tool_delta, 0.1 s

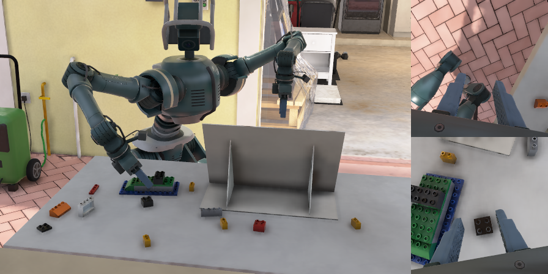R -181 651 1459, 53 82 23, 39 1 -92, 46. L 301 565 1910, -1 100 0, -6 0 -100, 40. Base. Camera 737, 0 33 94, 100 -1 0

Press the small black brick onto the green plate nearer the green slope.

R504499499500483500500 L500500500 B500500500
